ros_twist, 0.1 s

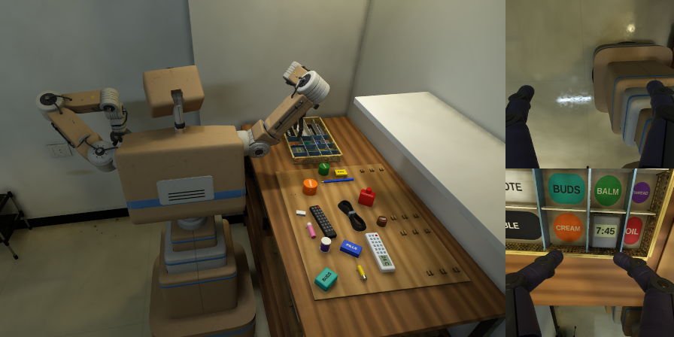R 259 -515 116, 2 0 -100, -100 6 -2, 58, tips 0 -39 146, 0 35 147. L 306 270 25, 0 0 -100, 0 -100 0, 126, tips 0 75 146, 0 -74 147. Base. Camera -987 -71 882, 78 -15 -60, -18 -98 1

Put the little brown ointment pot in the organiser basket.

right_twist: {linear: {x: -0.002, y: 0.004, z: 0.003}, angular: {x: 0.00, y: 0.00, z: 0.00}}
right_gripper: {position: 0.057}
right_thumb: {thumb_x: 0.000, thumb_y: 0.000, thumb_z: 0.000}
right_index: {index_x: 0.000, index_y: 0.000, index_z: 0.000}
left_twist: {linear: {x: -0.002, y: 0.003, z: 0.000}, angular: {x: 0.00, y: 0.00, z: 0.00}}
left_gripper: {position: 0.126}
left_thumb: {thumb_x: 0.000, thumb_y: 0.000, thumb_z: 0.000}
left_index: {index_x: 0.000, index_y: 0.000, index_z: 0.000}
cmd_vel: {linear: {x: -0.229, y: 0.036}, angular: {z: 0.02}}
